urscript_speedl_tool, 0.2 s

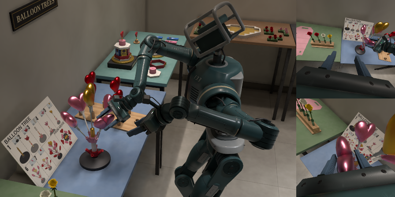R -203 912 1321, -78 59 -21, -55 -48 68, 57. L -44 734 1029, -72 62 31, 39 0 92, 57. Base. Camera 1217, 0 51 86, 100 -1 0

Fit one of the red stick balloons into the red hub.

speedl(in_tool([0.000, 0.000, 0.000, 0.00, 0.00, 0.00]), a=5) # right
rq_move(123) # right
speedl(in_tool([0.000, 0.000, 0.000, 0.00, 0.00, 0.00]), a=5) # left
rq_move(122) # left
set_base([0.000, 0.000, 0.00])
